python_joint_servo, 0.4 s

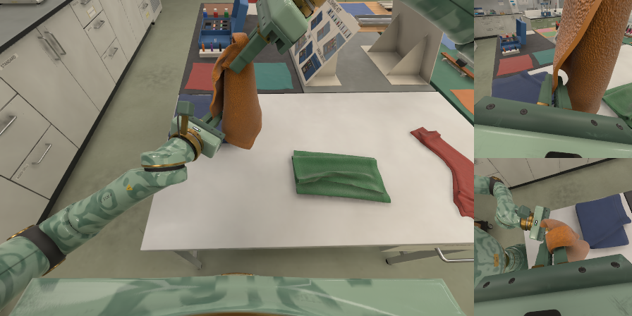R joints 98 30 -72 97 -95 85 -47, 462 -1 1229, 0 64 -76, 100 0 0, 5. L joints 30 29 -51 127 5 -65 52, 498 52 1071, 90 -39 -21, -44 -86 -25, 6. Torso joints 388. Base. Head 0 55. Camera 122 0 1414, 57 0 -82, 0 -100 0
right.servo_j([1.709, 0.530, -1.258, 1.691, -1.650, 1.483, -0.821])
right.gripper.move(0.005)
left.servo_j([0.520, 0.515, -0.898, 2.215, 0.093, -1.139, 0.909])
left.gripper.move(0.006)
torso.move(0.388)
base.move(0.000, 0.000, 0.000)
head.move(0.001, 0.959)

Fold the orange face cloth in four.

right.servo_j([1.709, 0.530, -1.258, 1.690, -1.649, 1.484, -0.824])
right.gripper.move(0.000)
left.servo_j([0.520, 0.514, -0.898, 2.217, 0.095, -1.142, 0.909])
left.gripper.move(0.001)
head.move(0.001, 0.956)
